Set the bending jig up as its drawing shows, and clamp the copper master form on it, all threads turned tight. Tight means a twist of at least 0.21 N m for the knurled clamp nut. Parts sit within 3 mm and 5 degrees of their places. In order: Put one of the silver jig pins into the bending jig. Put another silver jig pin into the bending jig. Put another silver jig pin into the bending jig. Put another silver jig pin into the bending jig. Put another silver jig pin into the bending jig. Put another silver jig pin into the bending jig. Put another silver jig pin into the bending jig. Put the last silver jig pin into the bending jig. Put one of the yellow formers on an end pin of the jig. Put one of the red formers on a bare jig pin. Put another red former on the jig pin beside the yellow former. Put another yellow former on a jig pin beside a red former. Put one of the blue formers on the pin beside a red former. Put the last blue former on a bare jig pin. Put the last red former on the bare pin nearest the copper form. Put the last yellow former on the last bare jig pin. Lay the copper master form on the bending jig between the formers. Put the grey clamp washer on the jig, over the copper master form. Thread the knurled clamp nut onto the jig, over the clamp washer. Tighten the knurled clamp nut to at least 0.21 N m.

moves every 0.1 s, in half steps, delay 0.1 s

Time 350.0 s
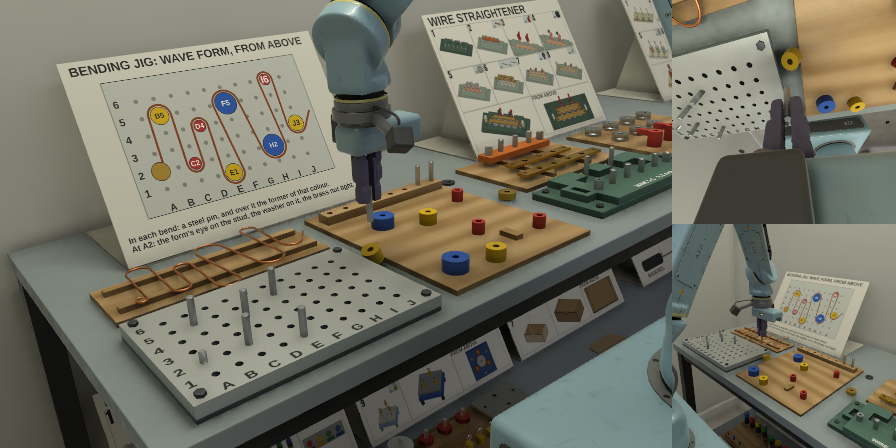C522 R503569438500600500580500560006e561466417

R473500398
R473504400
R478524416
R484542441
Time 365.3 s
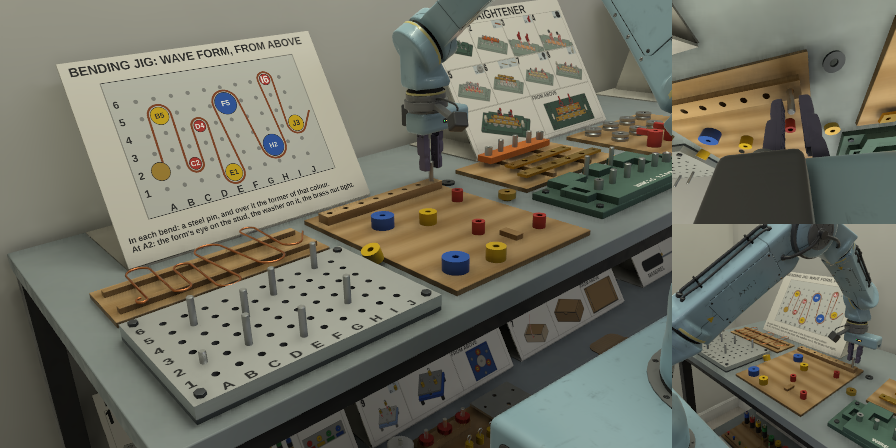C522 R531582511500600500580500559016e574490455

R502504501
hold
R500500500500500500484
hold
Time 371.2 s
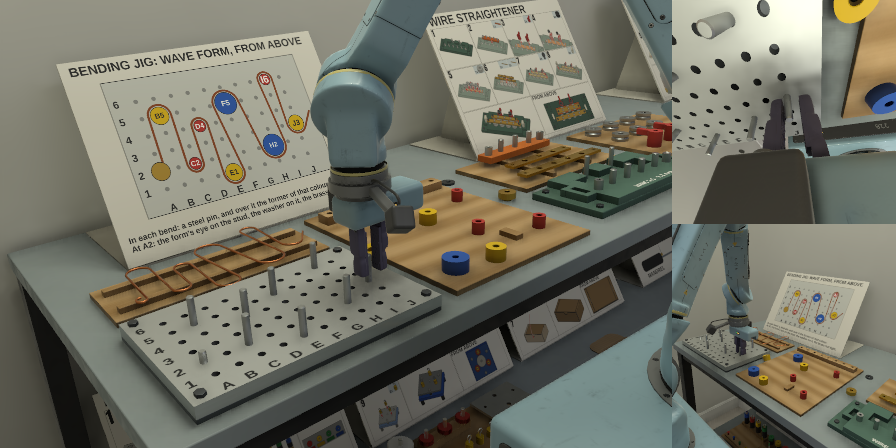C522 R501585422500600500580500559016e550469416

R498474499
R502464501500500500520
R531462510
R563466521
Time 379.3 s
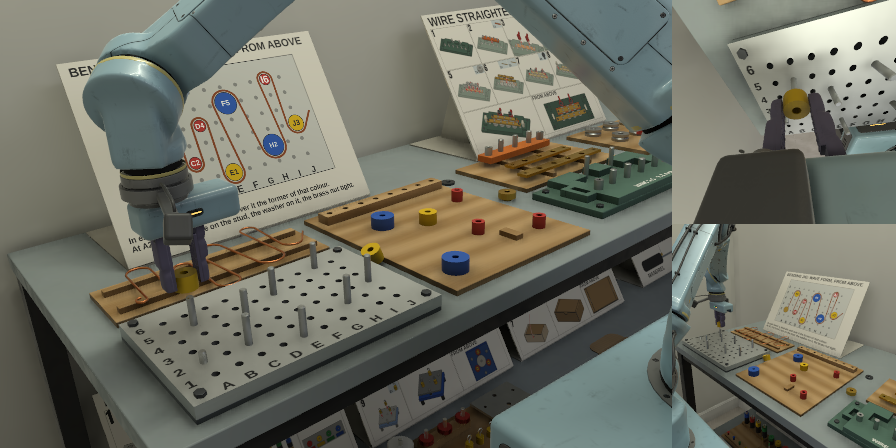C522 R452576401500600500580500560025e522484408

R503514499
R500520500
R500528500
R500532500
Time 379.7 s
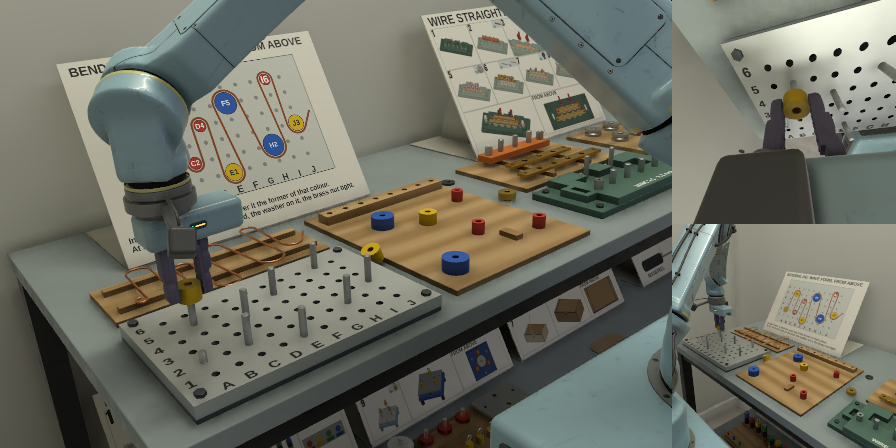C522 R452580400500600500580500560025e521486408

R500530500
R500522500
R500514500
hold
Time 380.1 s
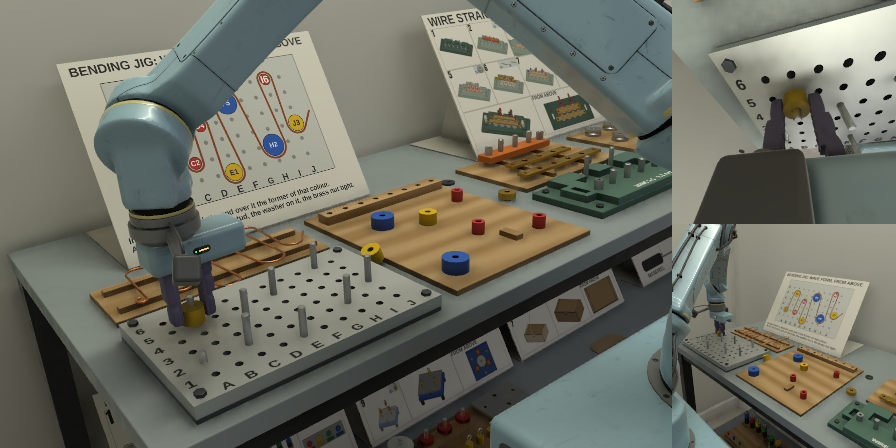C522 R452585400500600500580500560025e519488409

hold
hold
R500500500500500500510
R500500500500500500508
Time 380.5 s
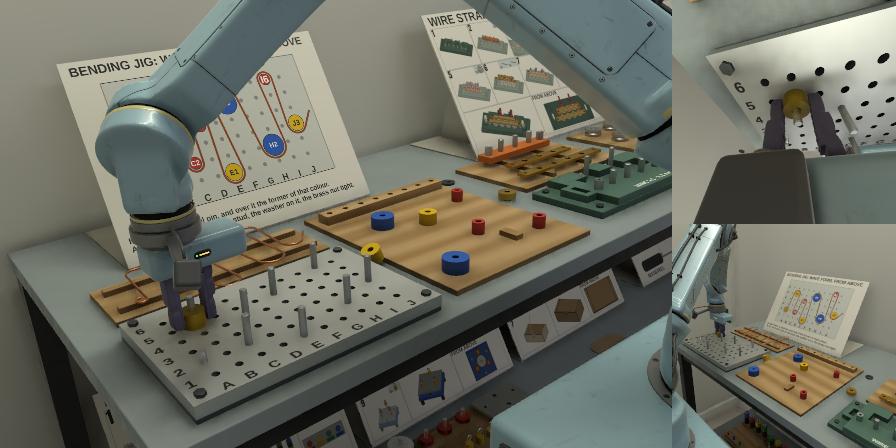C522 R452587400500600500580500560025e519488409

hold
hold
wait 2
R498492499
R498480499
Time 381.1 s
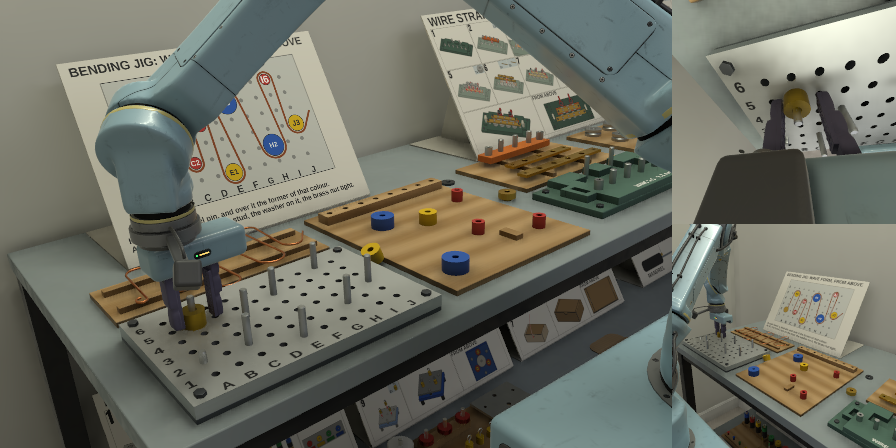C522 R452587400500600500580500560033e519488409

R498464499
R502452501500500500495
R523454516
R551464533
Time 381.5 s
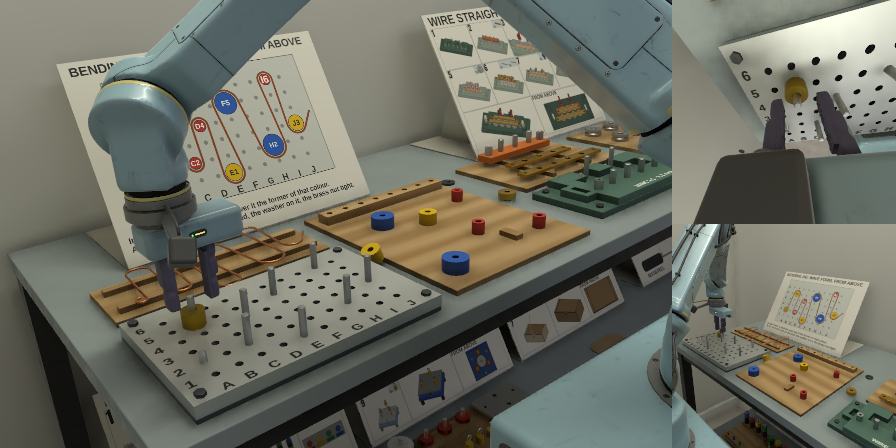C522 R452581400500600500580500560033e521485408

R571478550
R582492555e562464528
R586500557e562468528
R588500558e563470521
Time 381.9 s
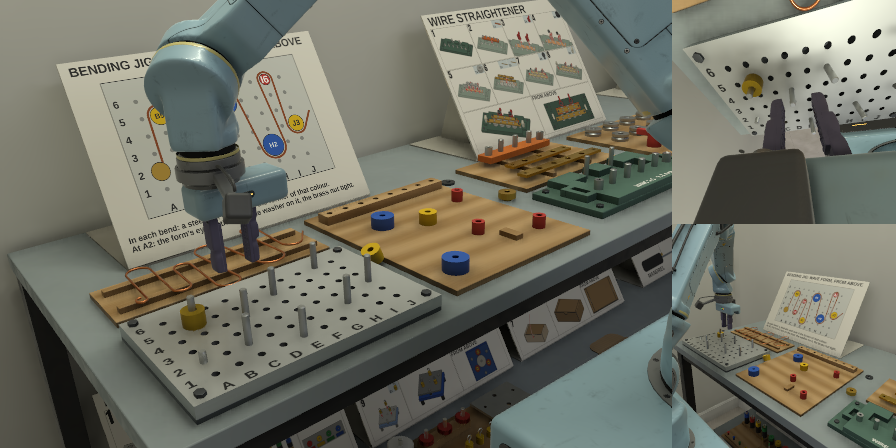C522 R466574410500600500580500560028e533477412

R586500557
R588500558
R586498557
R586498557
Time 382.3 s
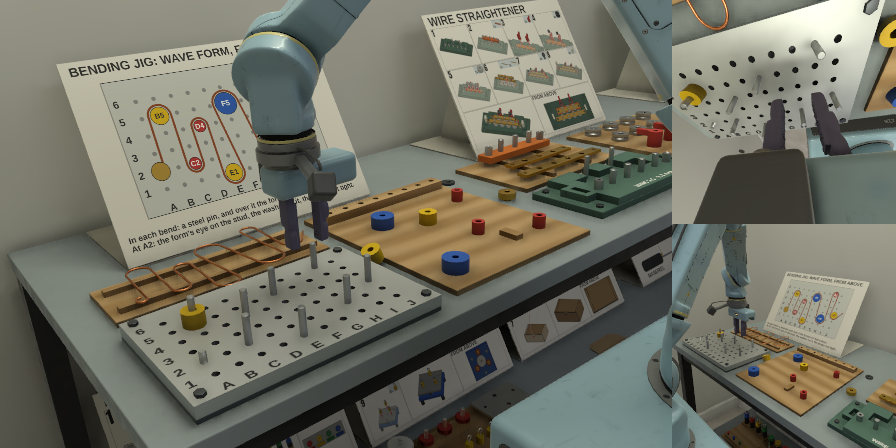C522 R485575422500600500580500560028e547471416

R586500557
R586500557
R586500557
R584500556
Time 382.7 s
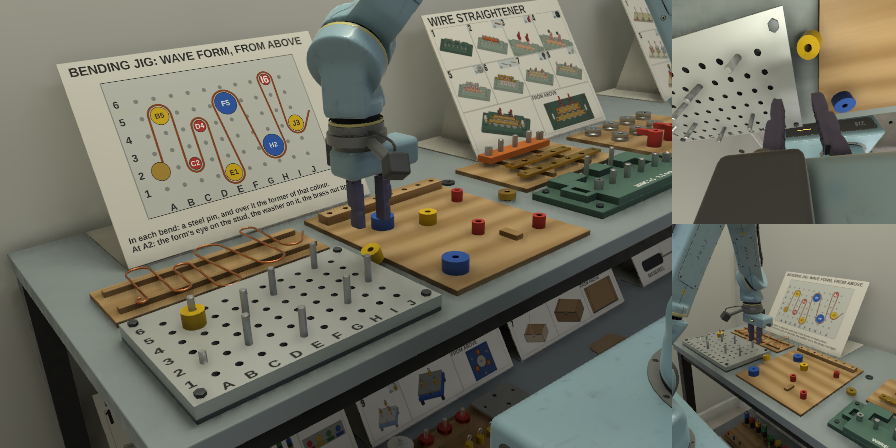C522 R504574435500600500580500560028e559466417

R586500557e554490513
R586500557
R585500559
R582502555
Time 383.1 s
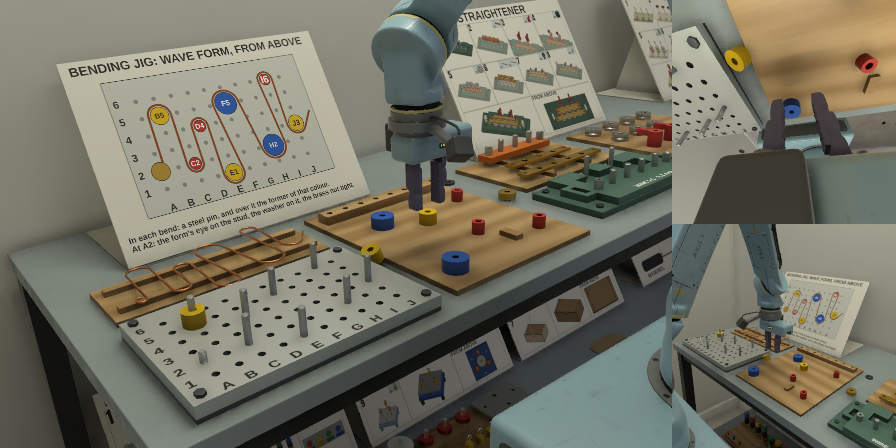C522 R522575448500600500580500560028e571464419

R570518547
R554534535
R531538519
R514528509
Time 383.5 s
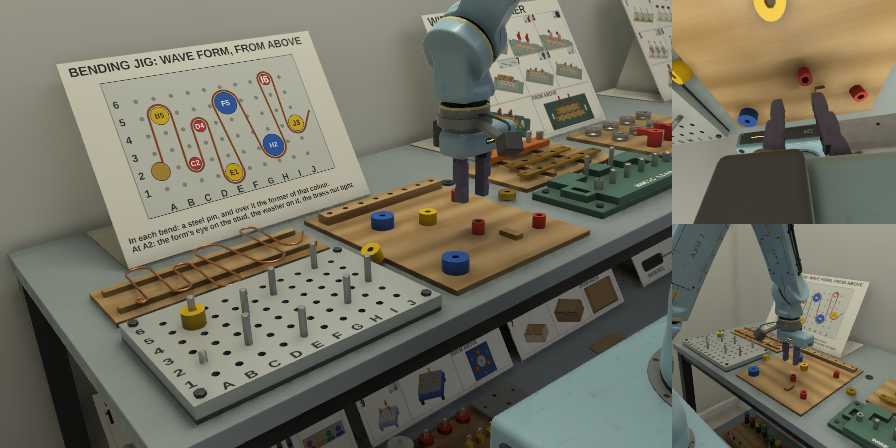C522 R538578458500600500580500560028e577465423

R504514502500500500500
R502506501
hold
hold
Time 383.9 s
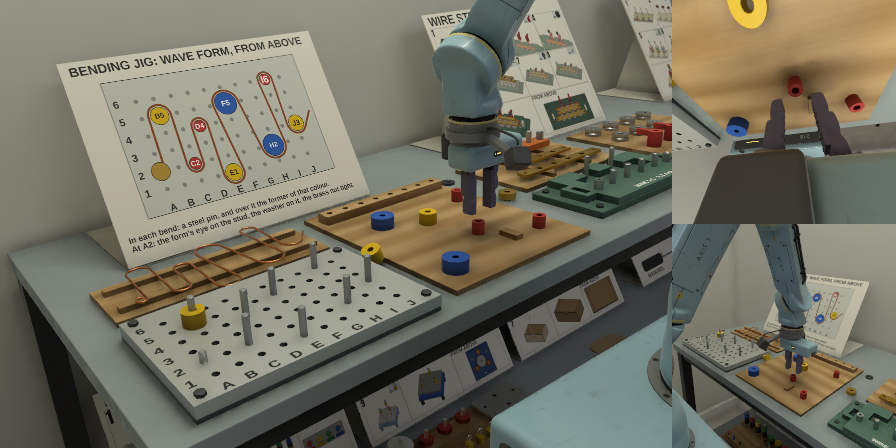C522 R540582459500600500580500560028e577467426

hold
R499512502500500500497
R499526506
R500530504
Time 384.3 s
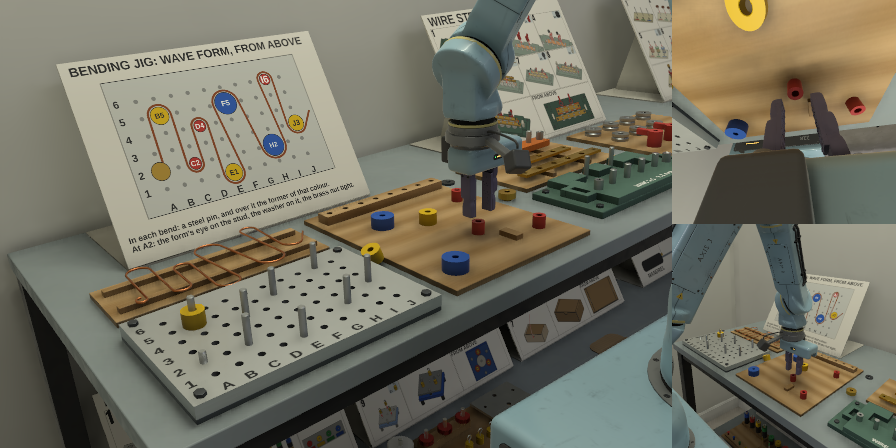C522 R539584460500600500580500560025e577467427

R499526502
R502520501
R505514503
hold
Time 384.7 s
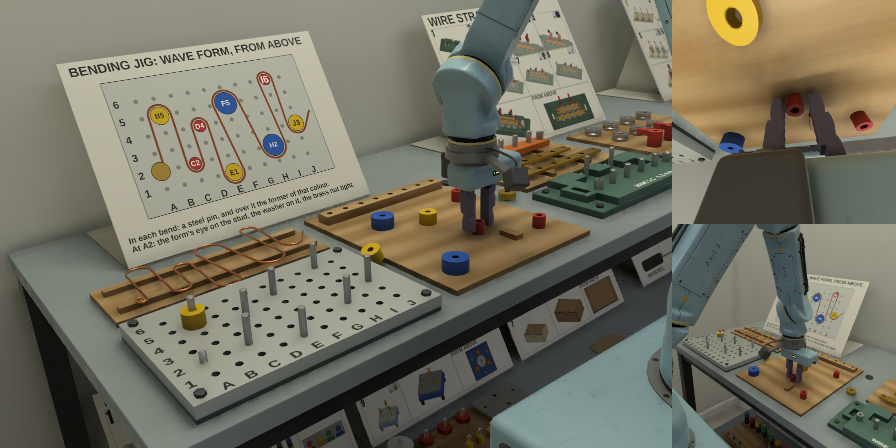C522 R539589460500600500580500560025e574470432

hold
R500500500
R500500500500500500475
hold
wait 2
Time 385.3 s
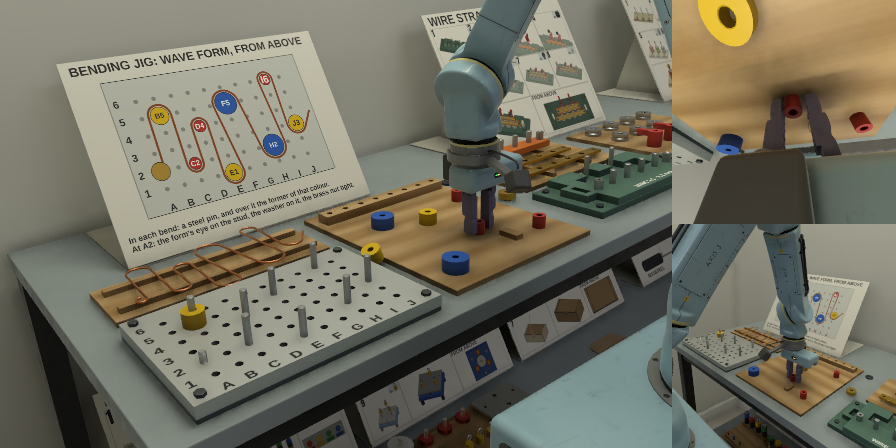C522 R540590460500600500580500560017e574470432

hold
hold
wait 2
R500490500
R498474499
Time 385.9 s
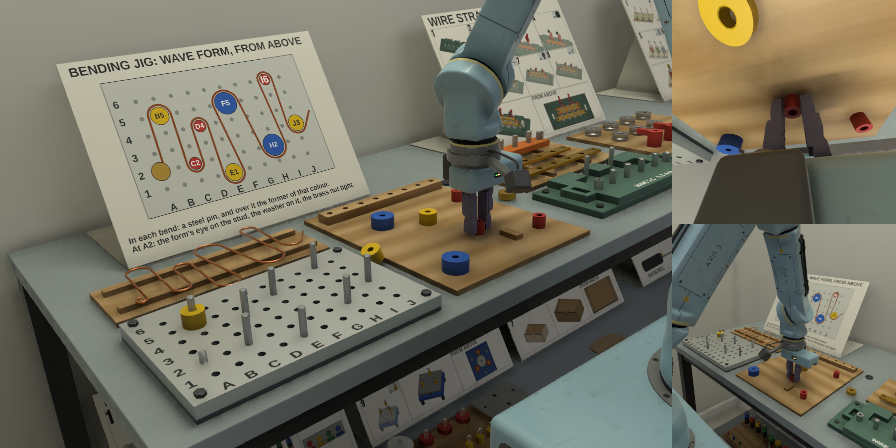C522 R540590460500600500580500560017e574470432

R487450489
R473434474
R452442452
R435462437
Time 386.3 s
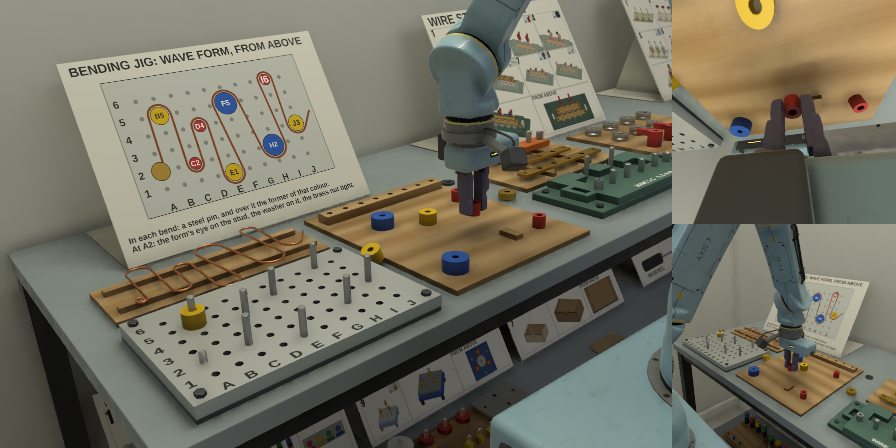C522 R537580458500600500580500560017e576466424

R425480430
R422492427
R423498425e462502486
R423498425e460506487
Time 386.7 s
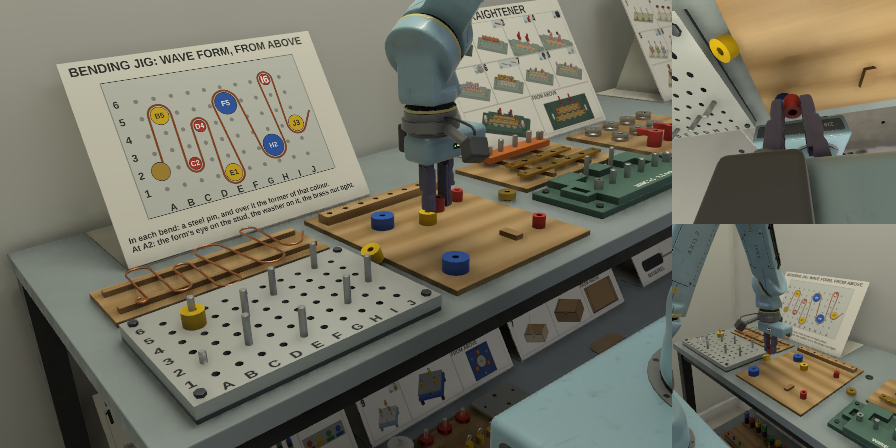C522 R522575443500600500580500560017e570463416

R423498425e456506485
R421498424500500500500e451508486
R421498424e450510485
R421498424e448514484
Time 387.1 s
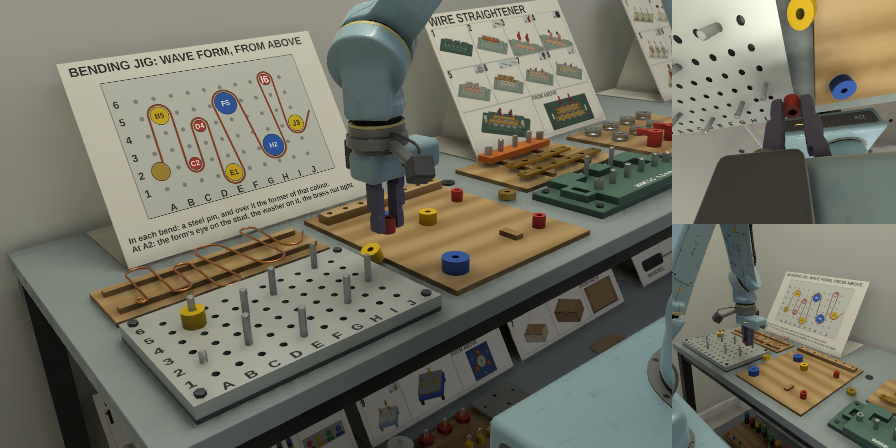C522 R505574426500600500580500560017e560464413

R423498425e447516486
R421498424
R421498424
R422498427
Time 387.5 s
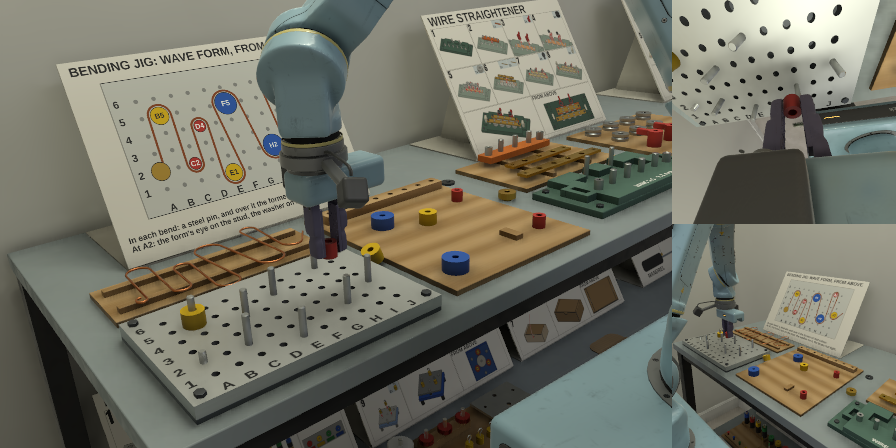C522 R488574409500600500580500560017e548468409

R427498431
R433500437
R456504457
R476508475
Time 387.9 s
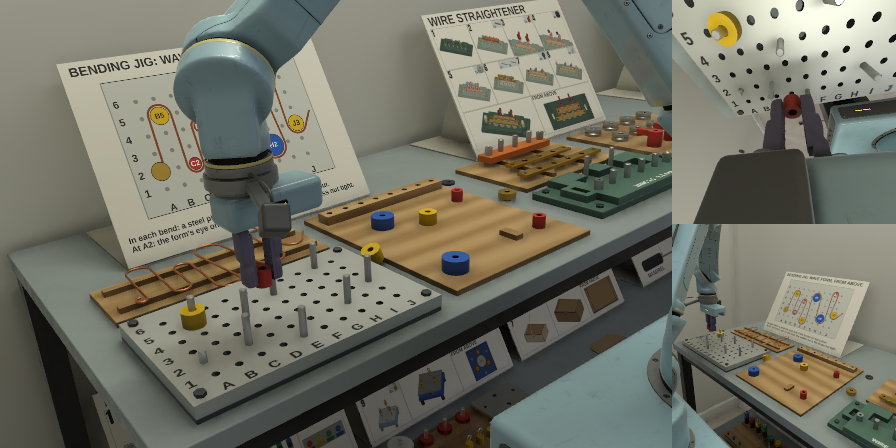C522 R472573394500600500580500560017e536473404

R491506491
R496504498
hold
R500500500
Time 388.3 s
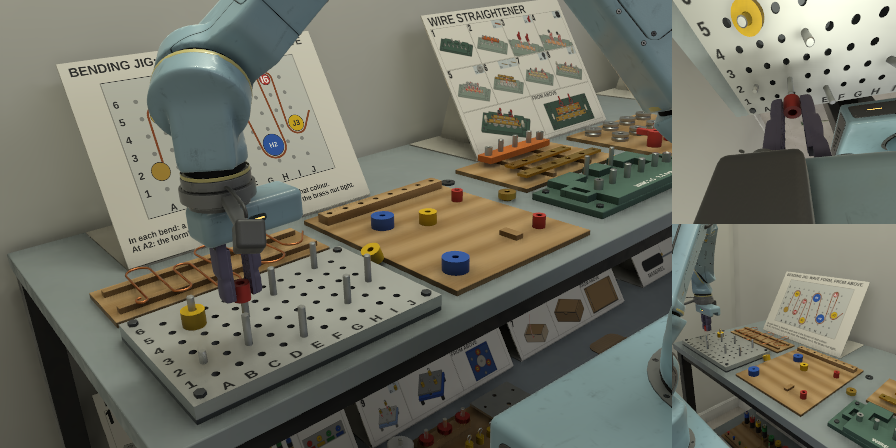C522 R469574391500600500580500560017e533474403

hold
hold
R501510498
R503522495
R502522496
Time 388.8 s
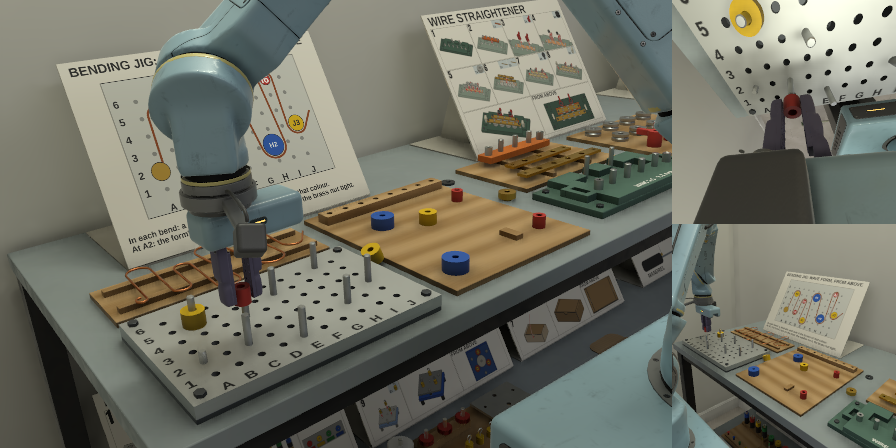C522 R469575391500600500580500560017e533475403

R501518498
R502522501
R502528501
R500530500502500501500
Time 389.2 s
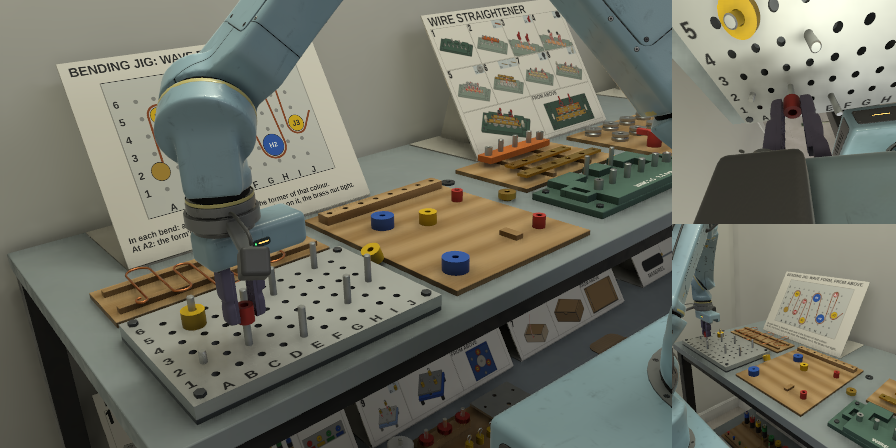C522 R469581390500600499580500560017e530476403

R500530500e484516506
R500524500
R500514500
hold
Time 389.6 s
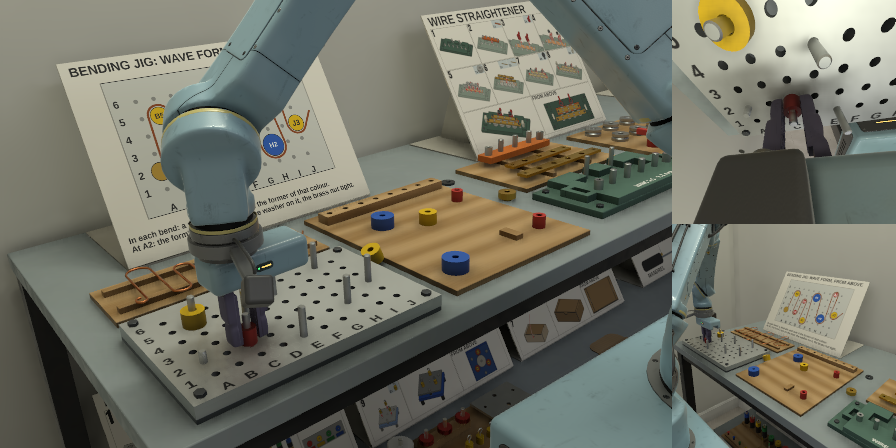C522 R469586390500600500580500560017e527479404

R500502500
hold
hold
R500502500500500500510
R500502500500500500508
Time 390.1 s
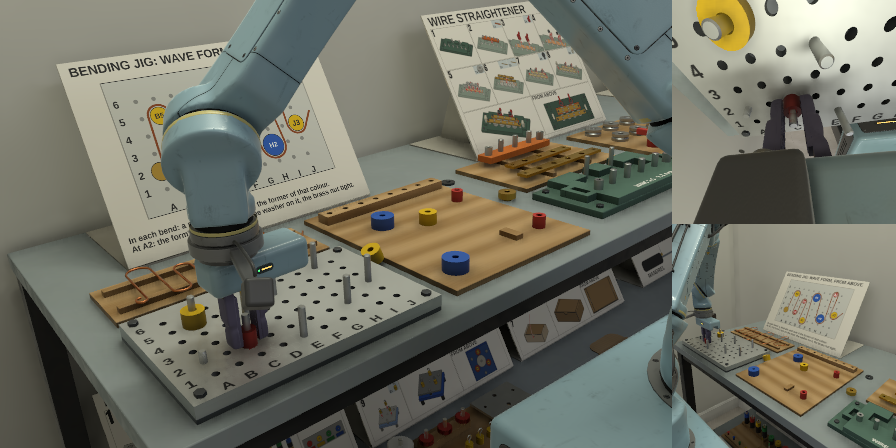C522 R469587390500600500580500560017e527479404

hold
hold
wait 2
R500490500
R498480499
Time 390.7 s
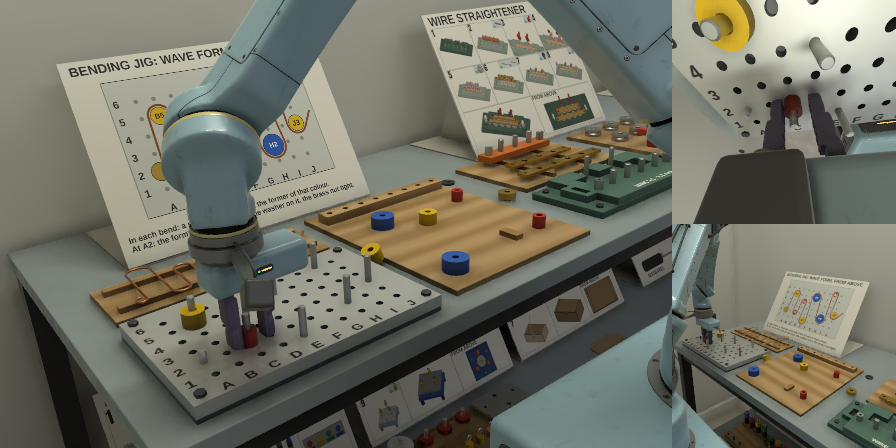C522 R469587390500600500580500560025e527480404

R496464498
R501454503500500500503
R526452519
R555462542
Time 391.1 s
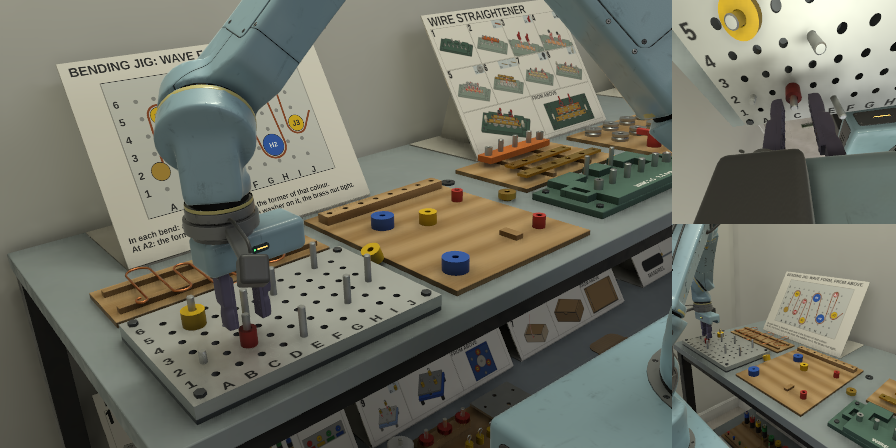C522 R469580390500600500580500560026e530476404

R576478559
R584494565
R590500568
R591500568
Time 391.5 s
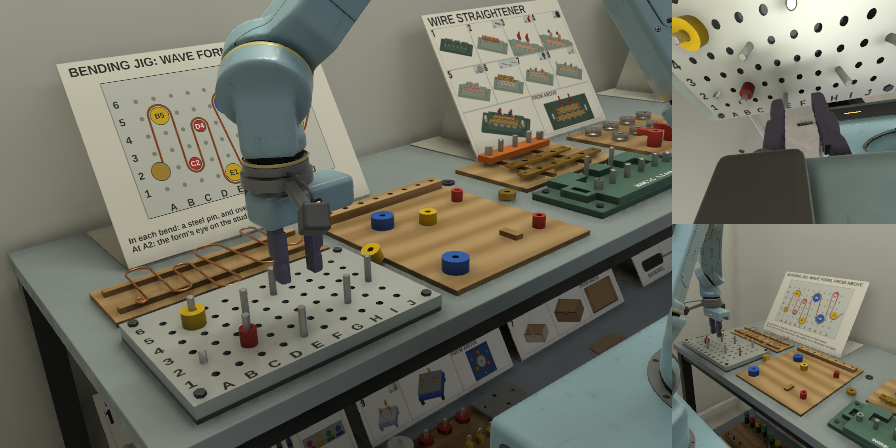C522 R484575401499600500580500560028e544469406

R590498568
R589500569e563482517
R589500569
R589500569498500499500
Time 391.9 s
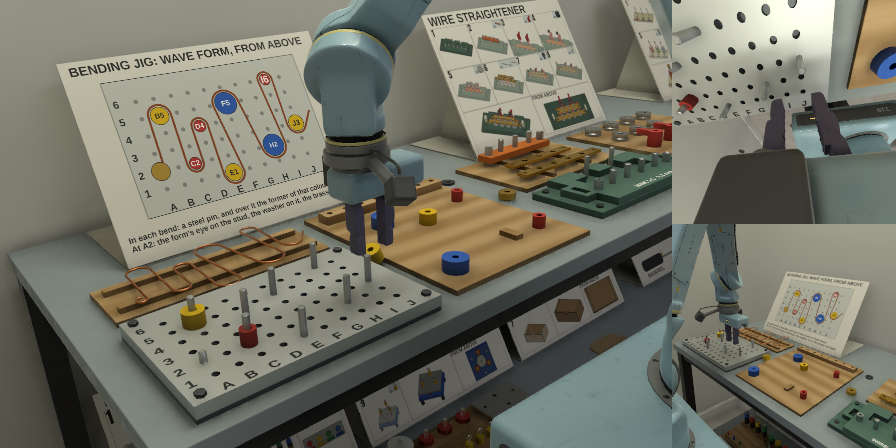C522 R503575417499600501580500560028e558464409

R590498568
R590500568
R588500567
R590500568
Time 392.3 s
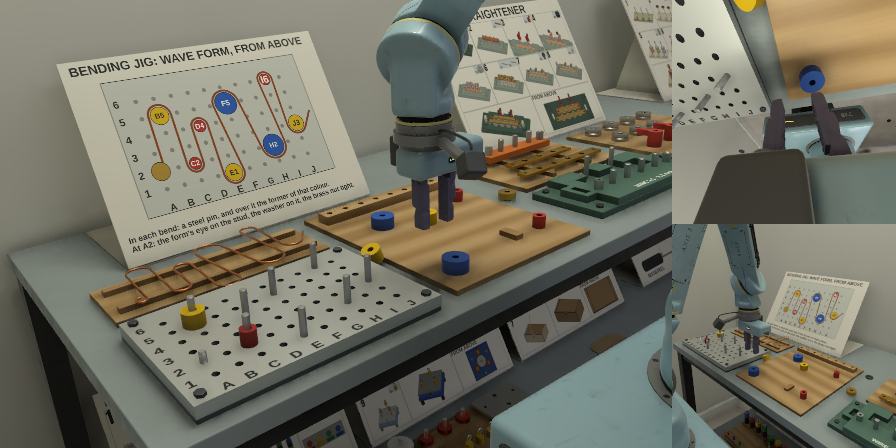C522 R523575432500600500580500560028e570461410

R588500567
R590500568
R587500568
R585502568
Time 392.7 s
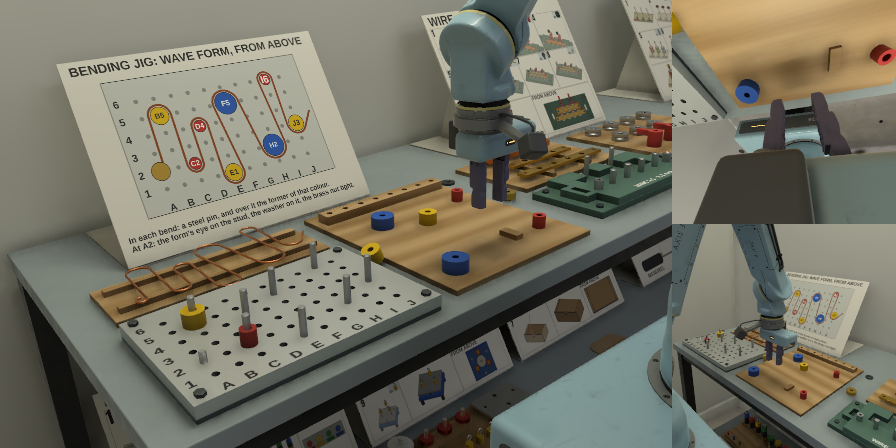C522 R542575447500600500580500560028e580460412

R578516560500502500500
R565530549
R539534530
R515530514
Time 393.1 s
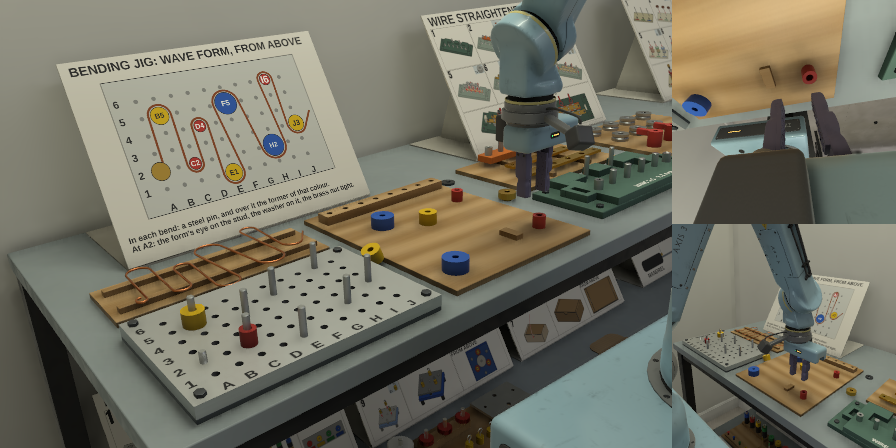C522 R559578460500600500580501560028e587462419

R503518504
hold
hold
R500500500
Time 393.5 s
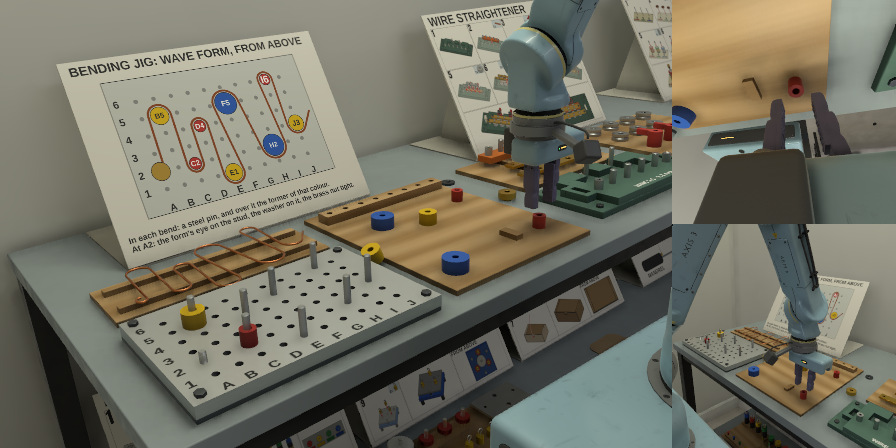C522 R561582462500600500580500560028e587464423

hold
hold
R501514503
R502526505e502514528
R500530504
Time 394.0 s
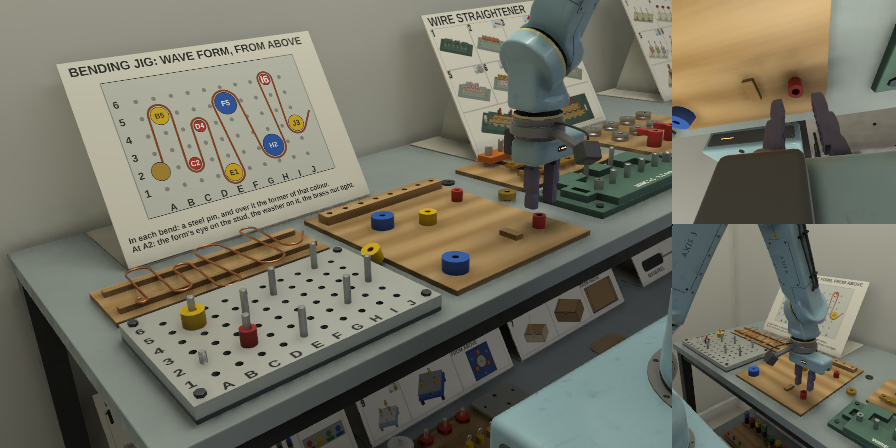C522 R561583462500600500580500560028e587465424

R502526501
R502520501
R505514503
R504506502
